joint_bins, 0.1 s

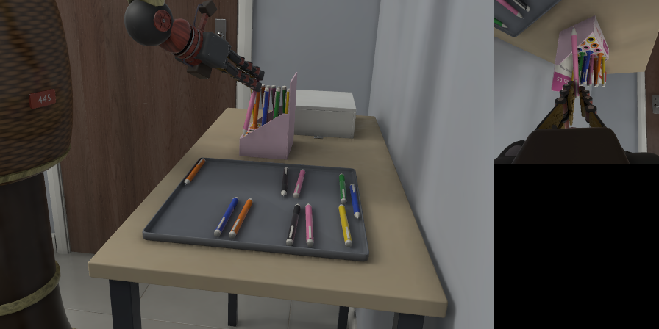R joints -8 20 68 87 119 61 -4, 511 279 177, 36 82 -45, -93 33 -14, 9. Torso joints 420. Base. Camera 893 -656 347, -36 87 -34, 92 39 2

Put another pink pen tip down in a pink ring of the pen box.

125 135 136 123 140 152 125 1 128 128 128 128
